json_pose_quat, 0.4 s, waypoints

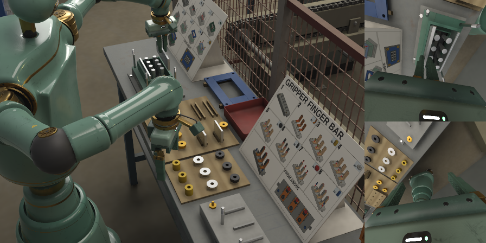R 471 -245 220, -1 -1 -100, -17 -98 1, 110. L 368 458 154, -1 4 -100, -91 -41 -1, 8. Base. Camera 607 -1144 1041, -8 79 -61, 100 9 -2
{"right": {"position": [0.471, -0.245, 0.220], "rotation": [0.003, 0.996, -0.087, -0.002], "gripper": 0.110}, "left": {"position": [0.368, 0.458, 0.154], "rotation": [0.015, -0.840, 0.542, 0.014], "gripper": 0.008}, "base": [0.000, 0.000, 0.000]}

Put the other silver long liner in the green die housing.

{"left": {"position": [0.367, 0.458, 0.139], "rotation": [0.016, -0.840, 0.542, 0.015], "gripper": 0.000}}
